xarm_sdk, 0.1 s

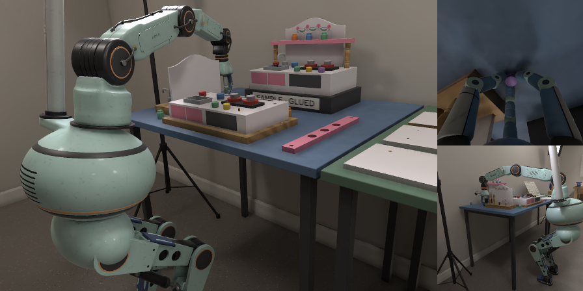R 629 236 778, 1 1 -100, 49 -87 0, 19, tips 0 -16 147, 17 10 147, -14 8 148. Base. Camera -453 -860 1060, 65 69 -32, 71 -70 -7
arm.set_servo_cartesian([628.9, 236.2, 778.1, -179.9, -0.5, 29.5])
arm.set_gripper_position(111)
arm.move_thumb(0.0, -16.2, 147.3)
arm.move_index(16.8, 9.8, 147.3)
arm.move_middle(-13.9, 8.2, 147.8)
base.move(0.0, 0.0, 0.0)

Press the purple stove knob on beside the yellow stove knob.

arm.set_servo_cartesian([628.9, 236.2, 777.6, -179.9, -0.5, 29.6])
arm.set_gripper_position(3)
arm.move_thumb(0.0, 3.0, 135.7)
arm.move_index(-6.8, -4.3, 130.7)
arm.move_middle(10.7, -5.8, 129.7)
